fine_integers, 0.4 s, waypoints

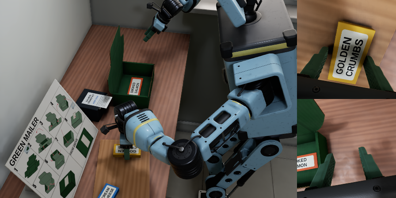R 459 -340 1016, 58 1 -81, -1 -100 -2, 44. L 472 264 867, 0 0 -100, 9 -100 0, 65. Base. Camera 314 1189 1982, 6 -74 -67, -100 -10 2
45921,-34014,101597,-29811,252,-9527,4447,47242,26358,86677,31361,1337,38,6511,0,0,0

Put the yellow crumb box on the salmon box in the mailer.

45860,-34046,101540,-29812,252,-9527,4447,47242,26358,86477,31351,1305,67,5911,-20,15,-1
